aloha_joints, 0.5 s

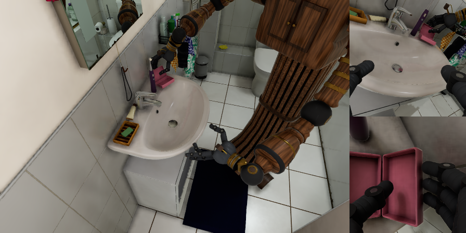R joints -20 57 109 29 -52 97, 488 -509 71, 55 -17 -82, 21 -92 33, 36, tips 0 -28 145, 23 26 146, 0 26 146, -23 26 146. L joints 25 4 56 88 -87 16, 598 45 110, 7 -99 -11, -90 -11 41, 85, tips 0 53 145, 23 -103 129, 0 -51 147, -23 -103 129. Torso joints 913. Camera 970 404 818, -36 -55 -75, -82 57 -3
[0.433, 0.069, 0.978, 1.530, -1.521, 0.272, 0.68, 0.000, 0.053, 0.145, 0.023, -0.103, 0.129, 0.000, -0.051, 0.147, -0.023, -0.103, 0.129, -0.355, 0.988, 1.895, 0.513, -0.910, 1.694, 0.29, 0.000, -0.028, 0.145, 0.023, 0.026, 0.146, 0.000, 0.026, 0.146, -0.023, 0.026, 0.146, 0.913]

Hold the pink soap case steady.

[0.433, 0.069, 0.978, 1.530, -1.520, 0.273, 0.68, 0.000, 0.053, 0.145, 0.023, -0.103, 0.129, 0.000, -0.051, 0.147, -0.023, -0.103, 0.129, -0.352, 0.979, 1.882, 0.513, -0.902, 1.681, 0.26, 0.000, -0.025, 0.145, 0.023, 0.023, 0.146, 0.000, 0.023, 0.146, -0.023, 0.023, 0.146, 0.913]
